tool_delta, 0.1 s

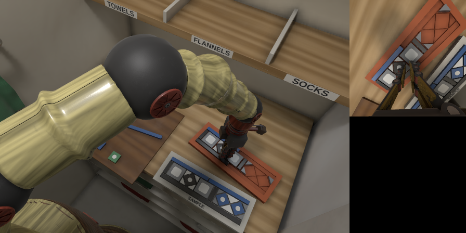R 213 800 385, -1 100 0, 5 0 -100, 11. Base. Camera 845, 3 83 56, 100 -3 0

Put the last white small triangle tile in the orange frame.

R500500503500500500498
